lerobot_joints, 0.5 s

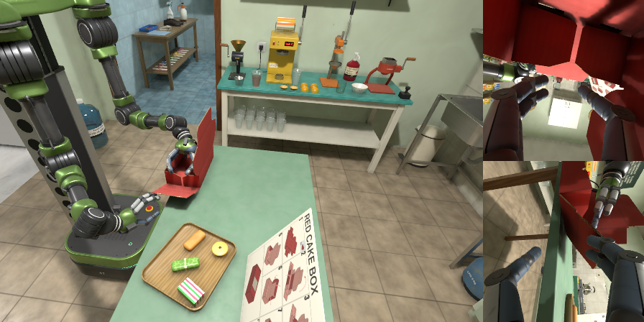R joints 44 -6 98 44 -98 -94, 454 -285 794, 58 81 -11, 7 8 99, 69, tips 0 -43 145, 12 43 146, -12 42 146. L joints -26 5 101 29 -43 -130, 518 -161 878, 0 -92 -38, 99 5 -12, 45, tips 0 31 145, 12 -31 146, -12 -30 147. Torso joints 546. Base. Camera 831 -905 1534, -7 79 -61, 99 12 4
{"right_j1.pos": 43.9, "right_j2.pos": -5.6, "right_j3.pos": 98.2, "right_j4.pos": 43.8, "right_j5.pos": -98.1, "right_j6.pos": -93.8, "right_grip.pos": 54, "right_thumb_x.pos": 0.0, "right_thumb_y.pos": -43.2, "right_thumb_z.pos": 145.3, "right_index_x.pos": 11.5, "right_index_y.pos": 42.9, "right_index_z.pos": 146.4, "right_middle_x.pos": -11.5, "right_middle_y.pos": 42.0, "right_middle_z.pos": 146.3, "left_j1.pos": -25.9, "left_j2.pos": 4.7, "left_j3.pos": 100.8, "left_j4.pos": 29.4, "left_j5.pos": -42.6, "left_j6.pos": -130.0, "left_grip.pos": 35, "left_thumb_x.pos": 0.0, "left_thumb_y.pos": 31.2, "left_thumb_z.pos": 144.9, "left_index_x.pos": 11.5, "left_index_y.pos": -30.7, "left_index_z.pos": 146.4, "left_middle_x.pos": -11.5, "left_middle_y.pos": -30.5, "left_middle_z.pos": 146.5, "t1.pos": 546.4, "forward.pos": 0.0, "left.pos": 0.0, "turn_left.pos": 0.0}

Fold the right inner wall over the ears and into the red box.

{"right_j1.pos": 43.9, "right_j2.pos": -5.6, "right_j3.pos": 98.2, "right_j4.pos": 43.6, "right_j5.pos": -98.0, "right_j6.pos": -93.8, "right_grip.pos": 55, "right_thumb_x.pos": 0.0, "right_thumb_y.pos": -43.3, "right_thumb_z.pos": 145.0, "right_index_x.pos": 11.5, "right_index_y.pos": 42.4, "right_index_z.pos": 146.4, "right_middle_x.pos": -11.5, "right_middle_y.pos": 41.9, "right_middle_z.pos": 146.3, "left_j1.pos": -22.0, "left_j2.pos": 8.0, "left_j3.pos": 113.8, "left_j4.pos": 6.5, "left_j5.pos": -75.2, "left_j6.pos": -136.0, "left_grip.pos": 40, "left_thumb_x.pos": 0.0, "left_thumb_y.pos": 34.2, "left_thumb_z.pos": 145.7, "left_index_x.pos": 11.5, "left_index_y.pos": -32.2, "left_index_z.pos": 146.3, "left_middle_x.pos": -11.5, "left_middle_y.pos": -33.4, "left_middle_z.pos": 146.4, "t1.pos": 546.6, "forward.pos": 0.0, "left.pos": 0.0, "turn_left.pos": 0.0}
